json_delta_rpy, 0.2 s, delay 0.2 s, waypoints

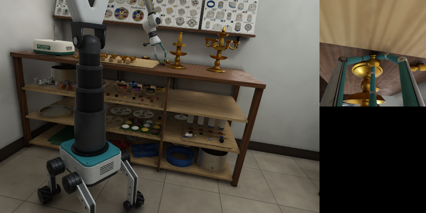R 111 -704 824, -32 -28 -91, 23 -95 21, 13, tips 0 -15 199, 16 9 198, -4 3 199. Base. Camera -877 544 1016, 58 -75 -33, -76 -64 10

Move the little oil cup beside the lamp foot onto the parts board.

{"arm": {"position": {"x": 1.2, "y": 1.3, "z": 9.2}, "grip": 0.00, "thumb": {"thumb_x": 0.0, "thumb_y": 6.2, "thumb_z": -1.6}, "index": {"index_x": -8.0, "index_y": -4.1, "index_z": -1.6}, "middle": {"middle_x": 8.0, "middle_y": -6.0, "middle_z": -3.8}}, "base": {"forward": 0.0, "left": 0.3, "turn_left": 0.0}}
